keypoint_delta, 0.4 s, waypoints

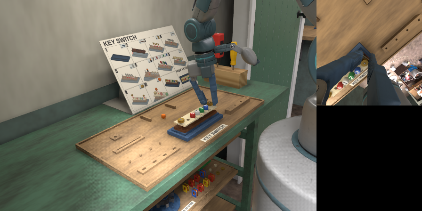R 164 374 873, 17 98 -3, 96 -17 -20, 18. Camera 442, -2 40 92, 100 6 0

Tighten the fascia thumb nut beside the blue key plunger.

R514501503501499486451502452
